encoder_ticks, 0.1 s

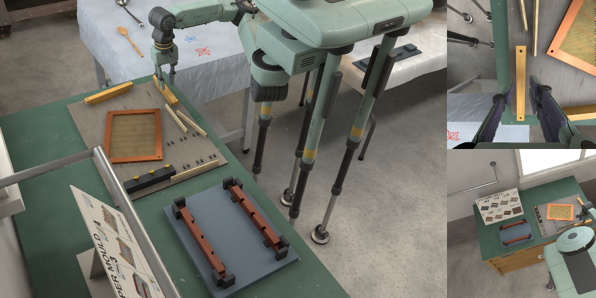R joints 113 103 -71 122 -69 99 -77, 474 -289 81, 0 0 -100, 100 0 0, 30. Torso joints 570. Base. Camera 963 899 990, -38 -60 -70, -86 50 4
3331,3218,1239,3433,1262,3173,1168,30,570,0,0,2048

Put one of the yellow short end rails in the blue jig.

3335,3212,1233,3440,1255,3169,1167,30,570,0,0,2048
